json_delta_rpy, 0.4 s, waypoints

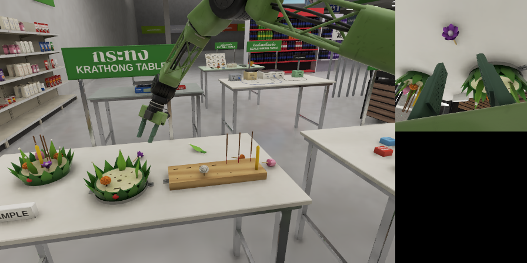R 1102 32 99, 16 42 -89, -94 -20 -26, 49. Base. Camera 328 597 490, 60 -71 -36, -77 -63 -3

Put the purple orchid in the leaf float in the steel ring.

{"arm": {"position": {"x": 27.0, "y": -9.9, "z": -26.8}, "rotation": {"roll": 6.1, "pitch": 4.4, "yaw": 1.2}}}
